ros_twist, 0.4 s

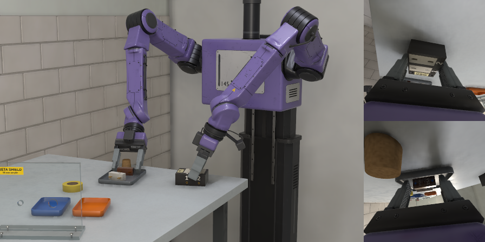R 588 -140 24, 64 31 -71, -44 90 0, 66. L 538 91 34, 18 -37 -91, 90 43 0, 70. Camera 1996 1089 494, -80 -58 -17, -58 81 0

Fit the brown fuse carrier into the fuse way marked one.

right_twist: {linear: {x: 0.001, y: 0.001, z: -0.001}, angular: {x: 0.00, y: 0.00, z: 0.00}}
right_gripper: {position: 0.039}
left_twist: {linear: {x: 0.000, y: 0.000, z: 0.000}, angular: {x: 0.00, y: 0.00, z: 0.00}}
left_gripper: {position: 0.060}
